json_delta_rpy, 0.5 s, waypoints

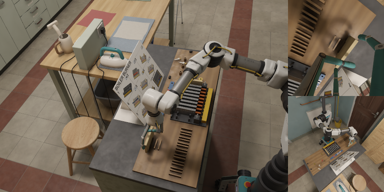R 652 28 85, 0 0 -100, 99 -11 0, 133, tips 0 53 154, 72 41 200, -71 41 200. Base. Camera 486 730 1202, 19 -64 -74, -98 -20 -7

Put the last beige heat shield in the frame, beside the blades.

{"arm": {"position": {"x": -0.2, "y": 0.1, "z": 0.3}, "grip": 0.61, "thumb": {"thumb_x": 0.0, "thumb_y": -0.1, "thumb_z": 0.2}, "index": {"index_x": -13.2, "index_y": -7.7, "index_z": 2.8}, "middle": {"middle_x": 13.9, "middle_y": -6.6, "middle_z": 2.8}}, "base": {"forward": 0.0, "left": -0.2, "turn_left": 0.0}}
